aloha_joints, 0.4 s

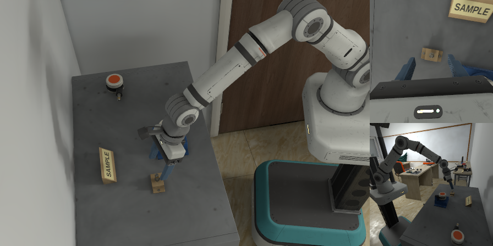R joints -32 41 84 -1 35 1, 647 368 96, 30 17 -94, 52 -85 1, 71. Torso joints 535. Base. Camera 509 1001 1094, 6 -62 -78, -100 -9 0
[-0.563, 0.709, 1.463, -0.018, 0.618, 0.025, 0.64, 0.535, 0.000, 0.000, 0.000]

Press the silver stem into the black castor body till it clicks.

[-0.566, 0.719, 1.458, -0.014, 0.613, 0.017, 0.64, 0.535, 0.000, 0.000, 0.000]
